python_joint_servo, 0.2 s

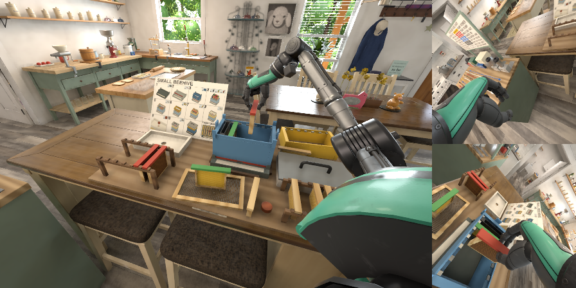R joints 60 65 -18 66 81 -90 -51, 512 -542 1178, 10 -14 -98, 79 61 0, 16, tips 15 30 124, 24 61 126, 6 62 125, -10 43 56, -22 42 51. L joints 51 110 -20 119 104 -75 22, 367 393 1272, 0 0 -100, -100 -1 0, 25, tips 15 -26 125, 24 -67 126, 7 -67 126, -10 -40 66, -21 -39 59. Torso joints 343. Base. Head -36 32. Camera 90 -52 1419, 67 -49 -56, -58 -81 2
right.servo_j([1.050, 1.135, -0.311, 1.152, 1.407, -1.579, -0.891])
right.gripper.move(0.016)
right.move_thumb(0.015, 0.030, 0.124)
right.move_index(0.024, 0.061, 0.126)
right.move_middle(0.006, 0.062, 0.125)
right.move_ring(-0.010, 0.043, 0.056)
right.move_little(-0.022, 0.042, 0.051)
left.servo_j([0.892, 1.928, -0.345, 2.081, 1.821, -1.303, 0.387])
left.gripper.move(0.025)
left.move_thumb(0.015, -0.026, 0.125)
left.move_index(0.024, -0.067, 0.126)
left.move_middle(0.007, -0.067, 0.126)
left.move_ring(-0.010, -0.040, 0.066)
left.move_little(-0.021, -0.039, 0.059)
torso.move(0.343)
base.move(0.000, 0.000, 0.000)
head.move(-0.621, 0.558)

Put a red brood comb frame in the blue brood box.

right.servo_j([0.963, 1.152, -0.299, 1.177, 1.440, -1.504, -0.891])
right.gripper.move(0.001)
right.move_thumb(0.016, 0.039, 0.122)
right.move_index(0.023, 0.057, 0.124)
right.move_middle(0.006, 0.058, 0.124)
left.move_thumb(0.015, -0.027, 0.125)
left.move_ring(-0.010, -0.040, 0.065)
